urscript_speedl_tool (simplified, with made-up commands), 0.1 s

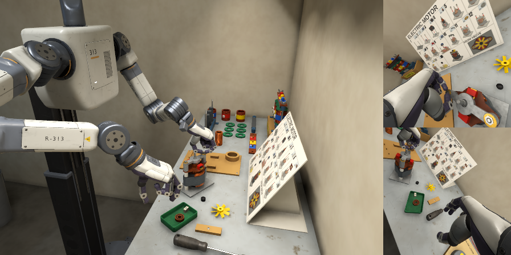R -93 449 579, -3 100 -2, 96 3 28, 54, tips 15 12 124, 24 82 126, 6 81 126, -10 40 66, -21 39 59. L 43 513 929, -1 100 6, -99 0 -12, 0, tips 18 -36 105, 18 -58 107, 6 -43 73, -10 -41 65, -21 -39 59. Base. Camera 644, 0 39 92, 100 1 0

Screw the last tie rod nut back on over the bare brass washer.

right: speedl(in_tool([0.000, 0.000, 0.000, 0.00, 0.00, 0.00]), a=5)
right: rq_move(111)
right: set_thumb([0.000, 0.000, 0.000])
right: set_index([0.000, 0.000, 0.000])
right: set_middle([0.000, 0.000, 0.000])
right: set_ring([0.000, 0.000, 0.000])
right: set_little([0.000, 0.000, 0.000])
left: speedl(in_tool([0.007, -0.008, -0.001, 0.07, 0.02, 1.84]), a=5)
left: rq_move(255)
left: set_thumb([0.000, 0.000, 0.000])
left: set_index([0.000, 0.014, -0.006])
left: set_middle([0.001, -0.004, -0.015])
left: set_ring([0.000, 0.000, -0.012])
left: set_little([0.000, 0.000, 0.000])
set_base([0.000, 0.000, 0.00])
